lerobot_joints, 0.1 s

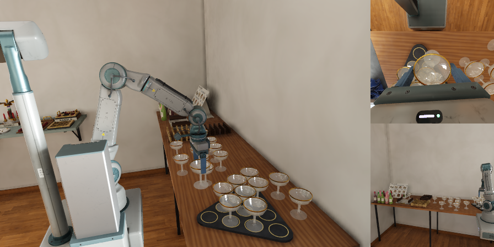R joints 47 12 -49 118 12 54 -16, 60 -397 227, 1 0 -100, 100 8 1, 89. Torso joints 510. Base. Camera -855 -195 729, 94 -15 -31, -18 -98 -6
{"j1.pos": 46.6, "j2.pos": 12.4, "j3.pos": -48.8, "j4.pos": 118.1, "j5.pos": 12.1, "j6.pos": 54.4, "j7.pos": -16.4, "grip.pos": 81, "t1.pos": 509.6, "forward.pos": 0.0, "left.pos": 0.0, "turn_left.pos": 0.0}

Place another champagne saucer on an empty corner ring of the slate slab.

{"j1.pos": 53.0, "j2.pos": 14.9, "j3.pos": -49.6, "j4.pos": 116.7, "j5.pos": 13.9, "j6.pos": 54.5, "j7.pos": -23.9, "grip.pos": 72, "t1.pos": 509.6, "forward.pos": 0.0, "left.pos": 0.0, "turn_left.pos": 0.0}
